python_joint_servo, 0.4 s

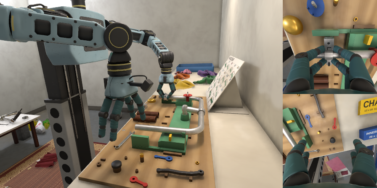R joints 80 83 -92 115 -96 80 -42, 398 -376 164, -1 0 -100, -26 -96 0, 112, tips 19 -66 131, 19 66 131, -19 66 131, -19 -66 131. L joints 77 53 -105 109 -105 68 58, 413 196 75, -1 -2 -100, 100 -3 -1, 15, tips 19 14 130, 19 -17 130, -19 -15 130, -19 11 130. Torso joints 748. Base. Camera 585 -776 364, -31 91 -26, 95 30 -6
right.servo_j([1.400, 1.446, -1.609, 2.009, -1.683, 1.400, -0.730])
right.gripper.move(0.112)
right.move_thumb(0.019, -0.066, 0.131)
right.move_index(0.019, 0.066, 0.131)
right.move_middle(-0.019, 0.066, 0.131)
right.move_ring(-0.019, -0.066, 0.131)
left.servo_j([1.349, 0.930, -1.833, 1.905, -1.831, 1.185, 1.007])
left.gripper.move(0.015)
left.move_thumb(0.019, 0.014, 0.130)
left.move_index(0.019, -0.017, 0.130)
left.move_middle(-0.019, -0.015, 0.130)
left.move_ring(-0.019, 0.011, 0.130)
torso.move(0.748)
base.move(0.000, 0.000, 0.000)

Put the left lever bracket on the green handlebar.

right.servo_j([1.400, 1.448, -1.609, 2.013, -1.684, 1.400, -0.729])
left.servo_j([1.348, 0.825, -1.789, 1.695, -1.758, 1.194, 0.888])
left.gripper.move(0.000)
left.move_thumb(0.018, -0.009, 0.118)
left.move_index(0.019, 0.018, 0.109)
left.move_middle(-0.020, 0.020, 0.108)
left.move_ring(-0.019, -0.019, 0.109)
